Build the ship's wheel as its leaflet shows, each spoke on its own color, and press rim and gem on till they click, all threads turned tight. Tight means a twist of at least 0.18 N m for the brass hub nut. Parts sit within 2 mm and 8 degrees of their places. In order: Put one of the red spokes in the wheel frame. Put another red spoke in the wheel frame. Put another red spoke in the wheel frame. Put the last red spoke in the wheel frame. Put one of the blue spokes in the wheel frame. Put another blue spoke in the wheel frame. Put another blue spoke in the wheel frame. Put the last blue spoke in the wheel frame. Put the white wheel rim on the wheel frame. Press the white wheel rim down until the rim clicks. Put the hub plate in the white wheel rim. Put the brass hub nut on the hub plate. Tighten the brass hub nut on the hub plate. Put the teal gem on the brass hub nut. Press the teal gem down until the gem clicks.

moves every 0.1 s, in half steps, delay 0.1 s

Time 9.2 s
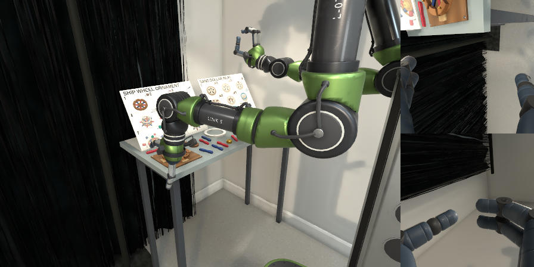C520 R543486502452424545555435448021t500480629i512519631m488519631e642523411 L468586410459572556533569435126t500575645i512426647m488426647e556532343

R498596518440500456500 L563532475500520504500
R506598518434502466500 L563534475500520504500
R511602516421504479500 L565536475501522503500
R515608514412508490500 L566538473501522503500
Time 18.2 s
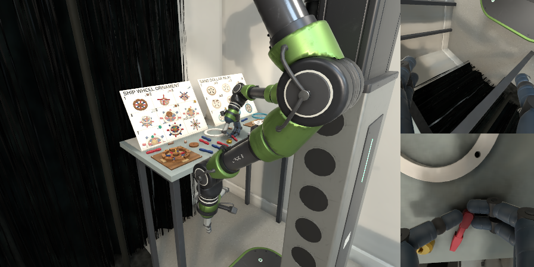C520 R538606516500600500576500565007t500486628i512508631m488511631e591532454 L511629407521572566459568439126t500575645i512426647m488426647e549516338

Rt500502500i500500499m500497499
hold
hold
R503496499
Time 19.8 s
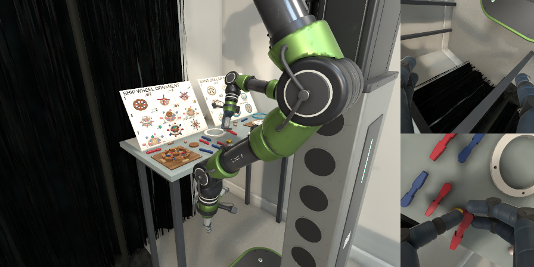C520 R527591501480597516507485599006t500486628i512508630m488511631e596532446 L511629408522572566459568439126t500575645i512426647m488426647e549516338

R462500442523420504500
R461500444523420500500
R458500445521420496500
R458500445521422496500
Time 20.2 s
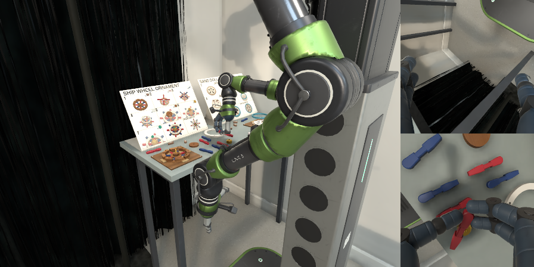C520 R520591492470594518463471588006t500486628i512508630m488511631e599532446 L511629408521572566459568439126t500575645i512426647m488426647e549516338

R458500445521422496500
R459500443524422496500
R459500443524422496500
R458498445524422496500
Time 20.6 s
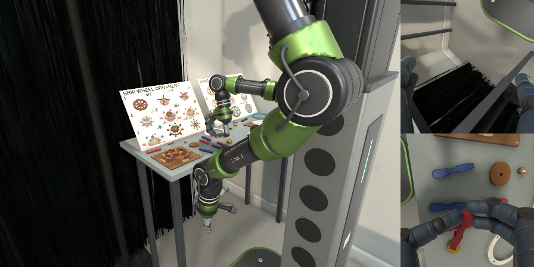C520 R512591482465592515428463558006t500486628i512508630m488511631e597532448 L511629408522572566459568439126t500575645i512426647m488426647e549516338

R460498446524422496500
R458500445524422496500
R460500446523422493500
R458500445524422491500
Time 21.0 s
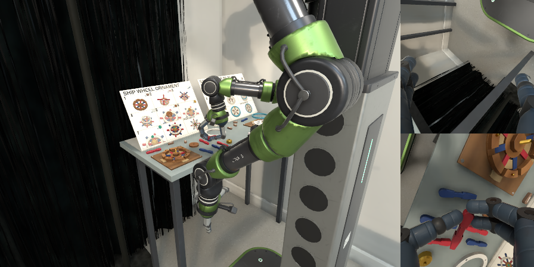C520 R505591473462592511409460515006t500486628i512508630m488511631e595532449 L511629408521572566459568439126t500575645i512426647m488426647e549516338

R458498445525422489500i500501501
R458498445523422486500
R458498445521422480500
R458498445519422476500
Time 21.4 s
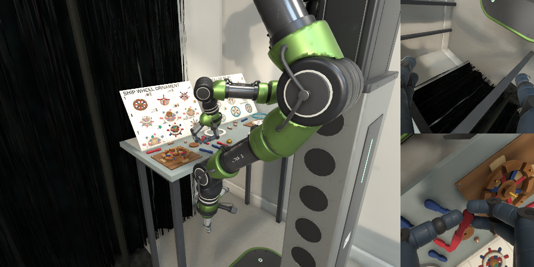C520 R498591464464593506411468468006t500486628i512508631m488511631e589532450 L511629408521572566459568439126t500575645i512426647m488426647e549516338

R457498444516420473500
R456498446516420473500i500498499
R457502447515420472500
R462514451511428474500
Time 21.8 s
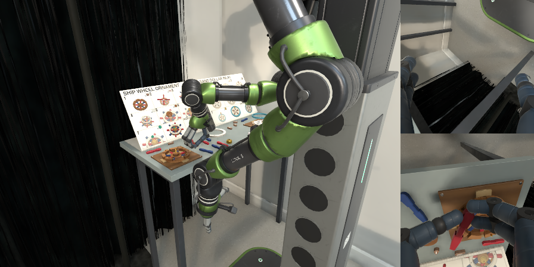C520 R491591455477597502432486428006t500486628i512508631m488511631e579531449 L511629408522572566459568439126t500575645i512426647m488426647e549516338

R468528460506440474500
R477538472504458474500
R485540482501472475500
R493528491501486482500
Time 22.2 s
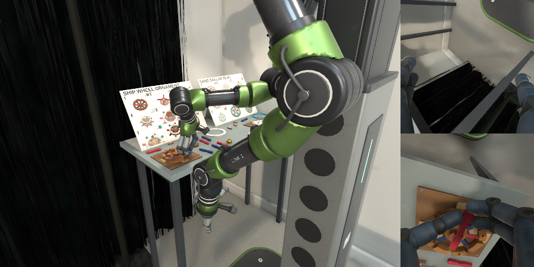C520 R486596448493600501458498409006t500486628i512507630m488511631e568528446 L511629407522572566459568439126t500575645i512426647m488426647e549516338

R498514496
hold
hold
hold
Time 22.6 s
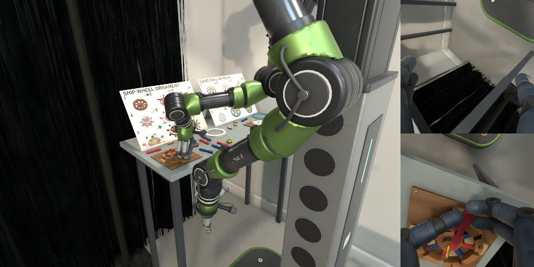C520 R485599448499600501462501407005t500486628i512507630m488511631e563527445 L510629407522572566459568439126t500575645i512426647m488426647e549516338

R501506505501498503500t500502499m500496498
R501510510500496504500
R503510511
R502506508500498504500
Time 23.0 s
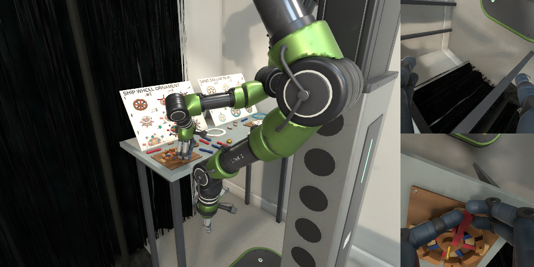C520 R485600448498600501463500407004t500487628i512507630m488509630e563527445 L511629407522572566459568439126t500575645i512426647m488426647e549516338

R502502504t500501500m500499500
Rt500501502i500497501m500498502
Rt500503502m500497502
Rm500497501
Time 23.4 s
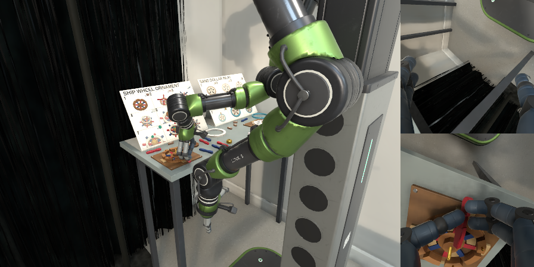C520 R485600449496600501464500407000t500489629i512505631m488507631e564527445 L511629407522572566459568439126t500575645i512426647m488426647e549516338

R500498500507506492500t500504501i500499500
R501494498516512481500t500500499m500499499
R499494497516510481500t500502498i500498498m500497498
R499494497512506488500t500503498
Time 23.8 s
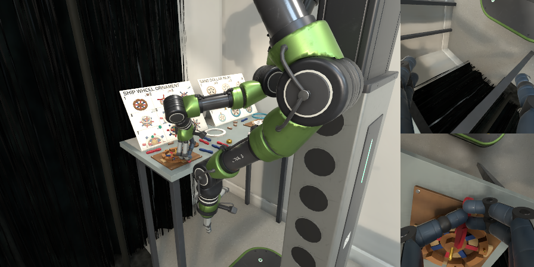C520 R485600449502600506460506408000t500492629i512504631m488504631e561526444 L511629408521572566459568439126t500575645i512426647m488426647e549516338

R502498501t500503499i500498499m500498499
hold
Rt500501500i500499500m500499500
R503498499499500502500t500499500i500501500m500501500
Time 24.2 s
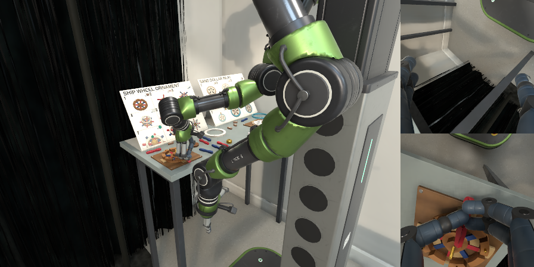C520 R485600449506599510459511409000t500493628i512503630m488503630e557525443 L510629407522572566459568439126t500575645i512426647m488426647e549516338

R504498498500498507500t500494501i500507501m500507501
R507498497499494513500t500489501i500514501m500514501
R509498496501490522500t500487501i500515501m500515501
R514498497501488526500t500491500i500511500m500511500
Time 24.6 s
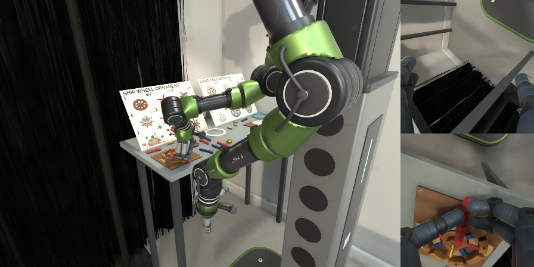C520 R486600449501600509460509409009t500485629i512512631m488512631e560525443 L510629407522572566459568439126t500575645i512426647m488426647e549516338

R514500497500488531500
R512500496499488529500
R509500496500490523500
R507500497500494516500
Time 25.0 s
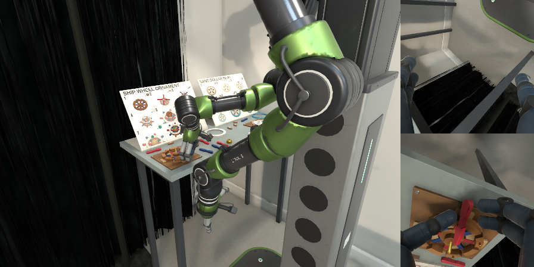C520 R487599448484598509466503406024t500479629i512520631m488520631e571529445 L511629407522572566459568439126t500575645i512426647m488426647e549516338

hold
hold
hold
R502510501501500503500
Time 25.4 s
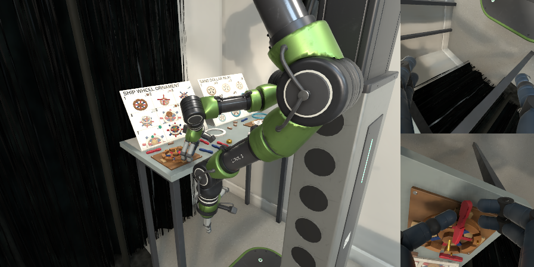C520 R487599448479597509468501405024t500479629i512520631m488520631e576530446 L511629407522572566459568439126t500575645i512426647m488426647e549516338

R501522503502500504500
R501530503
R502530501
R500524500502500501500
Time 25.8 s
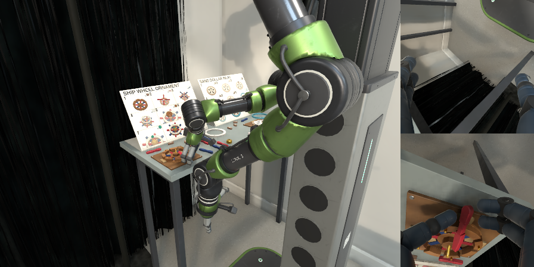C520 R487603448477597510468502405024t500479629i512520631m488520631e576530446 L511629407522572566459568439126t500575645i512426647m488426647e549516338

R500518500
R500510500
hold
Rt500499502
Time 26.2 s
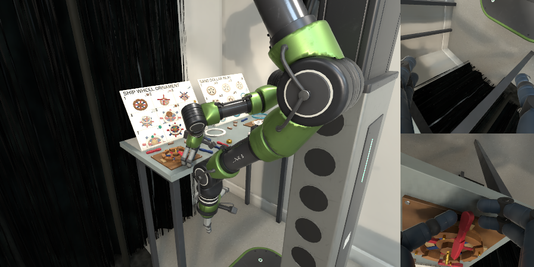C520 R487605448477597511468503405023t500480628i512520631m488520631e575530445 L511629407521572566459568439126t500575645i512426647m488426647e549516338

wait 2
Rt500503502i500495500m500495500
hold
Rt500503501i500495500m500495500
Rt500503501i500495500m500495500
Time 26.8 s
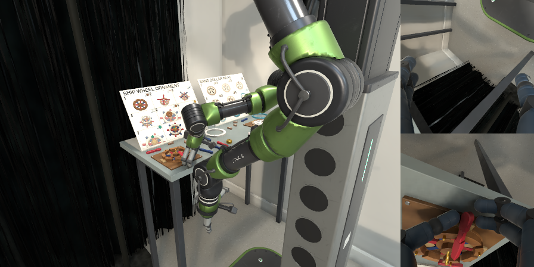C520 R487605448477597511468503405016t500483628i512516631m488516631e575530445 L511629407521572566459568439126t500575645i512426647m488426647e549516338

Rt500503501i500495500m500495500
Rt500503502i500495500m500495500
Rt500498502i500495500m500499500
Ri500495500
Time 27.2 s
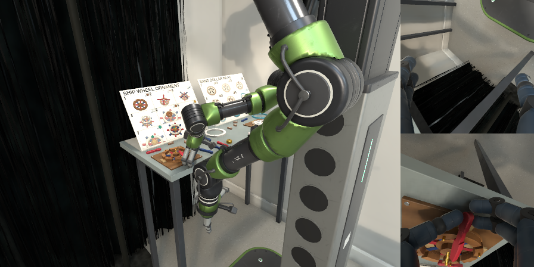C520 R487605448477597511468503405007t500487628i512510631m488512631e575530445 L511629407521572566459568439126t500575645i512426647m488426647e549516338

Ri500495499m500500499
Rt500500501i500500499m500498499
Rt500502500i500500499m500497499
hold
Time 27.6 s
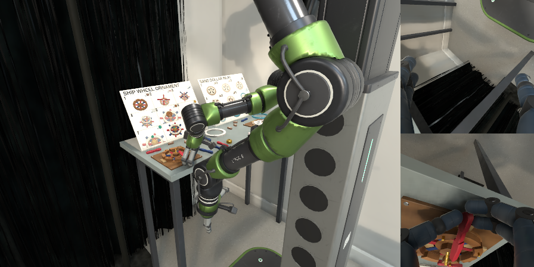C520 R487605448477597511468503405006t500486628i512507630m488512631e575530445 L511629407521572566459568439126t500575645i512426647m488426647e549516338

hold
hold
R502498501
R502492501498500499500
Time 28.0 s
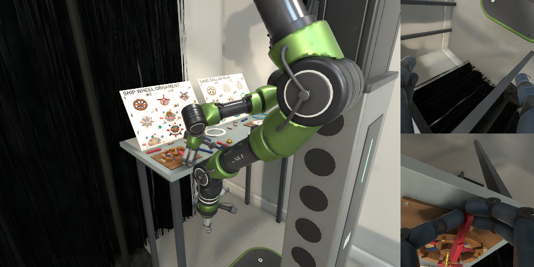C520 R487605448477597511468503405005t500487628i512507630m488512631e575530445 L511629407521572566459568439126t500575645i512426647m488426647e549516338

R499486502498500496500
R497480505497500493500t500501500i500499500m500498499
R492474509494502487500
R488472512491502483500
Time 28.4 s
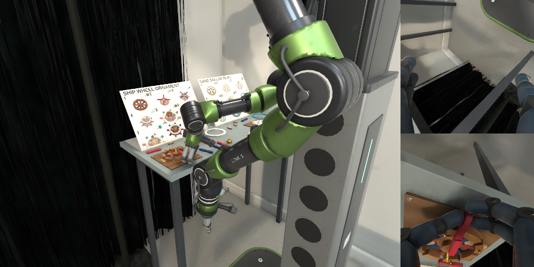C520 R487603448479597509468502405003t500488628i512507630m488510630e575530445 L511629407522572566459568439126t500575645i512426647m488426647e549516338

R487472513491502480500t500502500
R489480514491502483500m500498500
R492486509i500499500
Rm500497499
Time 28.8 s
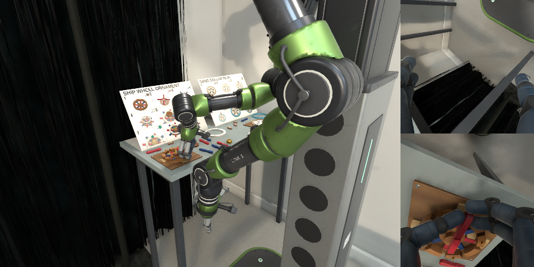C520 R485599450489599504467500406002t500489629i512506630m488510630e569529446 L511629407522572566459568439126t500575645i512426647m488426647e549516338

Rt500502499
Ri500499500
hold
Rm500497499
R500494500
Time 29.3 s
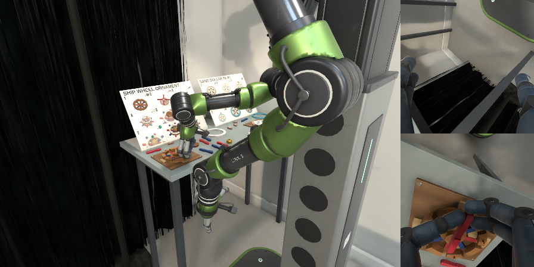C520 R485599451490599504466500406001t500489629i512505630m488510631e568528446 L511629407522572566459568439126t500575645i512426647m488426647e549516338

R502482501
R508474507500502500500
R519470516501506498500
R535474535499510497500
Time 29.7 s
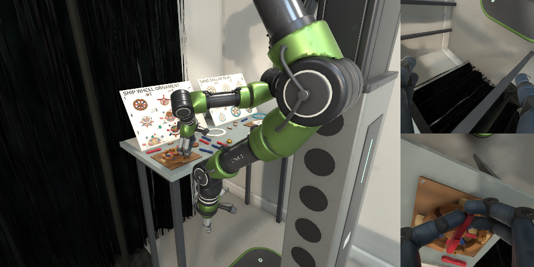C520 R485596451490599504466500406001t500489629i512505630m488509631e569529446 L511629407522572566459568439126t500575645i512426647m488426647e549516338

R555480556498516499500
R577488578497524498500
R593494593497530498500
R603498604495532497500
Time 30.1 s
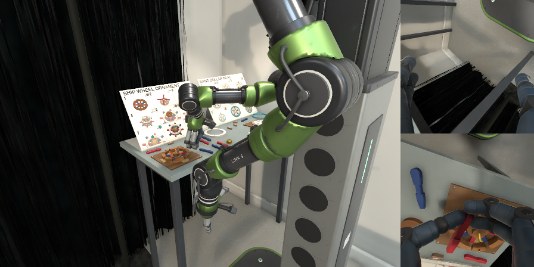C520 R495593461492600503456500410001t500489629i512505630m488509631e576530448 L511629407522572566459568439126t500575645i512426647m488426647e549516338

R609500607495534497500
R610500608497534498500
R610500608497534498500
R609500610497534498500
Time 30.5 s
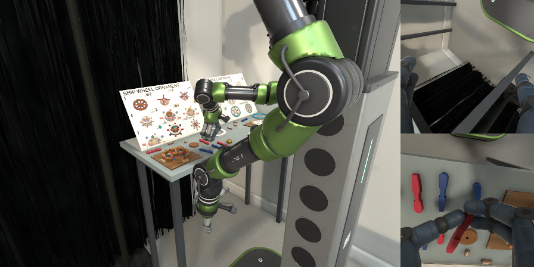C520 R513593479493600501440497420001t500489629i512505630m488509631e589532450 L511629408522572566459568439126t500575645i512426647m488426647e549516338

R609502610497534498500
R608522611497534498500
R609554610496534500500
R602572603497532501500
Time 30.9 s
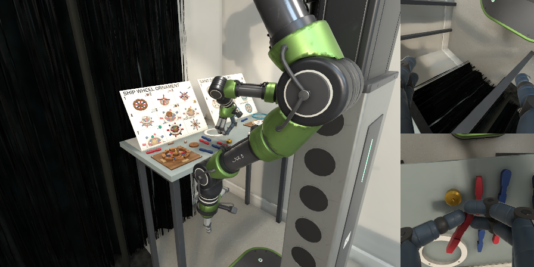C520 R531594497494600499425495434001t500489629i512505630m488509631e597532448 L511629408522572566459568439126t500575645i512426647m488426647e549516338

R591568589498528499500
R570552570499522497500
R547534547501516498500
R527520528
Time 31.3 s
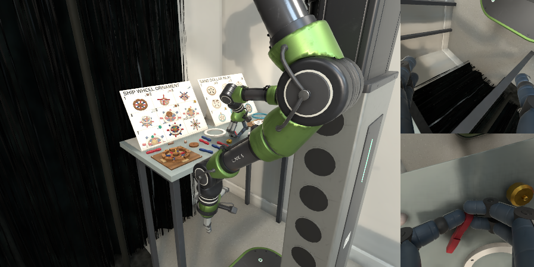C520 R545605511494600497416493446001t500489629i512505630m488509631e597532447 L511629408521572566459568439126t500575645i512426647m488426647e549516338

hold
hold
hold
hold
Rm500498500
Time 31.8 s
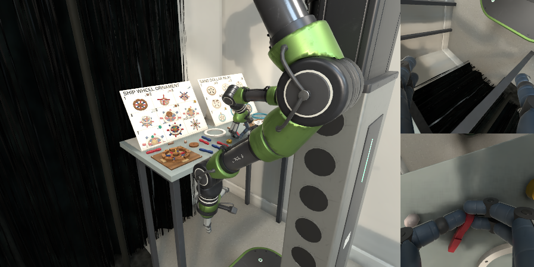C520 R548606513494600499414494449000t500490628i512505630m488510631e596532447 L511629407522572566459568439126t500575645i512426647m488426647e549516338

Rt500499500m500499500
Rt500498500i500502500m500501500
Rt500497500i500503500m500503499
Rt500495501i500505500m500504500
Rt500492502i500510501m500506500
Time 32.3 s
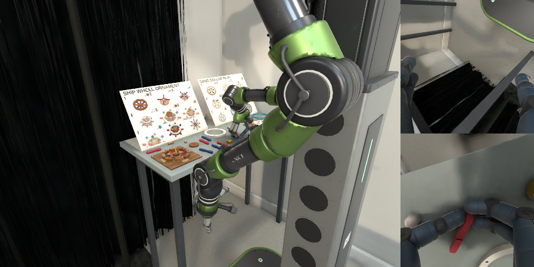C520 R548607513494600499414494449003t500489627i512507630m488512631e596532447 L511629408521572566459568439126t500575645i512426647m488426647e549516338

Rt500491503
R500502500t500491503i500507501
Rt500491503m500501500
Rt500492503
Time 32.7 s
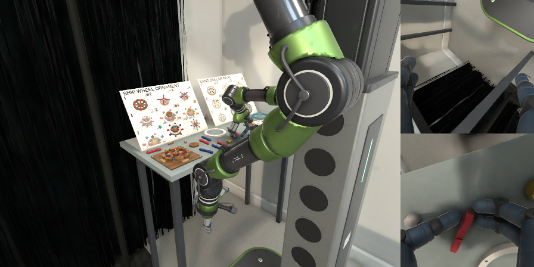C520 R547606513494600499414494449016t500483628i512516631m488517631e596532447 L511629407522572566459568439126t500575645i512426647m488426647e549516338

Rt500492504
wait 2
R502504501
R501504503498516503500t500494504
R499504506495542504500
R498504511494566506500t500494504
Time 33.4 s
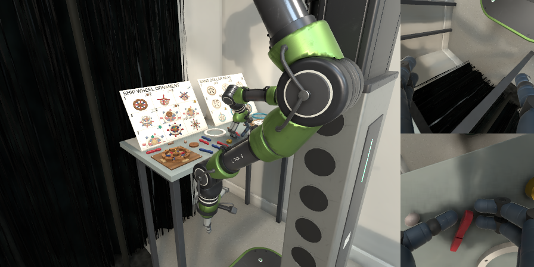C520 R547606513494600499413494450020t500480629i512517631m488517631e596532447 L511629407522572566459568439126t500575645i512426647m488426647e549516338

R499504518494576506500
R499506525497568505500
R498506534498546503500
R500506539498524503500t500496504
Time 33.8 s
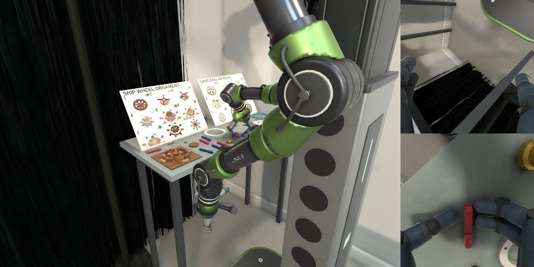C520 R547606516491600500401491486020t500479629i512517631m488517631e592532452 L511629407521572566459568439126t500575645i512426647m488426647e549516338

R501506538
R498504531
R496504519t500496503
R492504509
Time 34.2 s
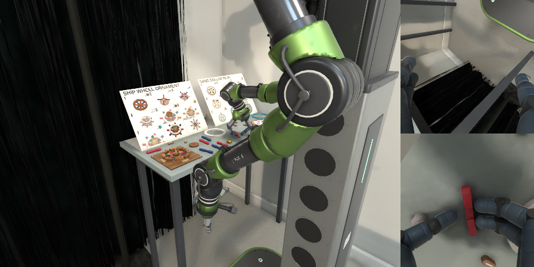C520 R547605521490599500401490497020t500479630i512517631m488517631e588532456 L511629407521572566459568439126t500575645i512426647m488426647e549516338

R491500504
R487498502t500497502
R486498501t500499501
R484498500
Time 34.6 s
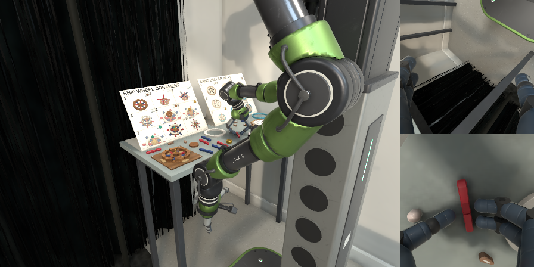C520 R546605523490599500401490497023t500477632i512517631m488517631e587532457 L511629407521572566459568439126t500575645i512426647m488426647e549516338

R485496498t500502499
R487492495500496500500
R493486491501488498500t500504498
R501480479501472494500t500504498
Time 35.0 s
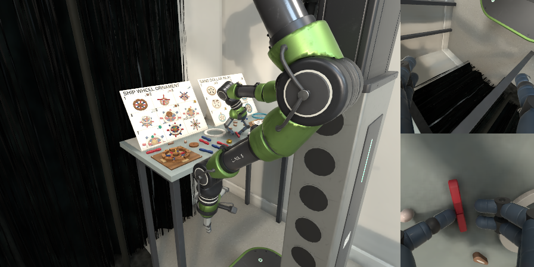C520 R543604522490599500401490496022t500478631i512517631m488517631e587531458 L511629408522572566459568439126t500575645i512426647m488426647e549516338

R508476463504450489500
R512476453504436486500
R512480453504434486500t500501500
R510488464504450489500
